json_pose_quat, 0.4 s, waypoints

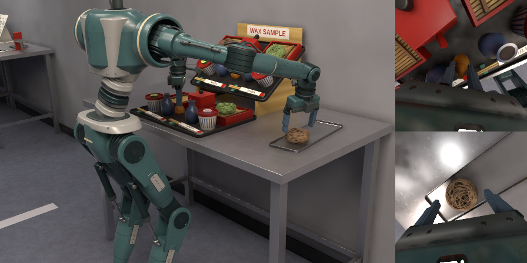R 407 -532 62, 5 21 -98, 96 -27 0, 104. L 286 -6 78, 0 0 -100, -72 -70 0, 28. Base. Camera -889 -1487 606, 61 72 -33, 75 -66 -3
{"right": {"position": [0.407, -0.532, 0.062], "rotation": [0.066, -0.792, -0.601, -0.084], "gripper": 0.104}, "left": {"position": [0.286, -0.006, 0.078], "rotation": [0.000, 0.921, -0.389, -0.002], "gripper": 0.028}, "base": [0.000, 0.000, 0.000]}

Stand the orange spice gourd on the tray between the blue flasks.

{"right": {"position": [0.406, -0.532, 0.020], "gripper": 0.079}, "left": {"position": [0.286, -0.005, 0.057], "rotation": [0.001, 0.922, -0.387, 0.000], "gripper": 0.043}}
